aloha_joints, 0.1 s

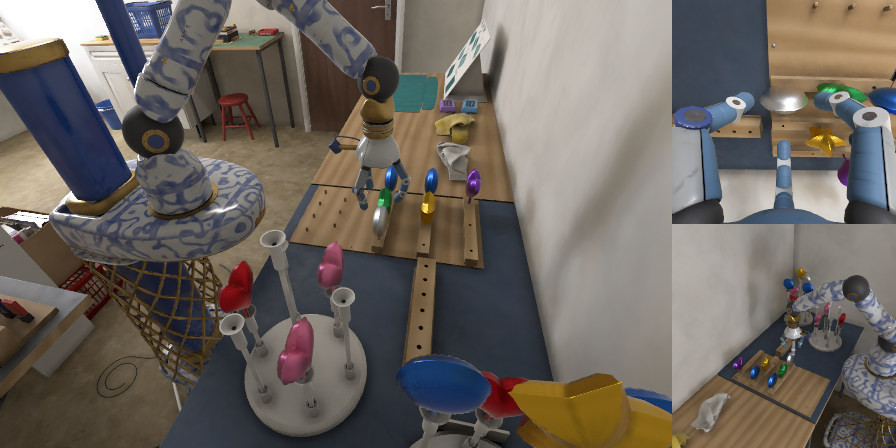R joints -41 35 -39 104 29 51 -73, 508 87 157, 0 1 -100, 49 87 1, 73, tips 0 -45 147, 39 22 147, -39 22 147. Torso joints 574. Base. Camera 601 -533 600, -23 73 -64, 97 24 -7
[-0.712, 0.611, -0.688, 1.820, 0.498, 0.887, -1.270, 0.51, 0.000, -0.045, 0.147, 0.039, 0.022, 0.147, -0.039, 0.022, 0.147, 0.574, 0.000, 0.000, 0.000]

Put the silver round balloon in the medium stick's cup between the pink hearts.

[-0.715, 0.631, -0.694, 1.825, 0.523, 0.873, -1.290, 0.47, 0.000, -0.040, 0.147, 0.035, 0.019, 0.147, -0.034, 0.019, 0.147, 0.573, 0.000, 0.000, 0.000]
